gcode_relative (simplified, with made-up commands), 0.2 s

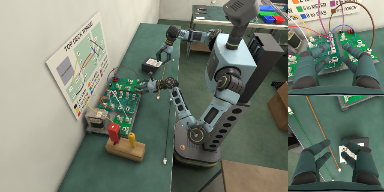R 423 -154 146, 27 18 -95, 91 -38 19, 25, tips 19 -21 131, 19 21 131, -19 21 131, -19 -21 131. L 540 132 131, 92 -12 -38, -18 -98 -11, 29, tips 19 22 131, 19 -23 131, -19 -23 131, -19 22 131. Base. Camera 371 840 822, 13 -67 -73, -98 -18 0

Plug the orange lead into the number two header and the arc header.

T1 G91 G1 X-14.2 Y-36.3 Z-5.5 A-3.3 B3.7 C5.3 S25.5
T2 G91 G1 X-14.5 Y-8.1 Z4.2 A6.4 B6.7 C-8.4 S28.9
